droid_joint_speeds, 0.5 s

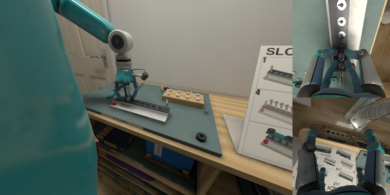R joints 127 61 -104 112 -54 76 155, 383 -167 317, 0 0 -100, 0 100 0, 126, tips 0 -73 123, 72 0 123, 0 72 123, -72 0 123. L joints 45 102 -72 131 -100 59 -61, 281 438 62, 1 1 -100, -26 -97 -1, 24, tips 0 19 123, 19 0 123, 0 -19 123, -19 0 123. Torso joints 484. Base. Head 55 28. Camera 129 75 265, 51 72 -47, 82 -57 0

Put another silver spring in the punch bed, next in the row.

[-0.01, 0.00, -0.01, 0.01, -0.01, -0.02, 0.01, 0.00, 0.000, 0.000, 0.000, 0.000, 0.000, 0.000, 0.000, 0.000, 0.000, 0.000, 0.000, 0.000, 0.29, -0.26, 0.07, -0.46, 0.29, 0.29, -0.34, 0.80, 0.000, 0.000, 0.000, 0.000, 0.000, 0.000, 0.000, 0.000, 0.000, 0.000, 0.000, 0.000, 0.006, 0.000, 0.000, 0.000, 0.00, 0.00]
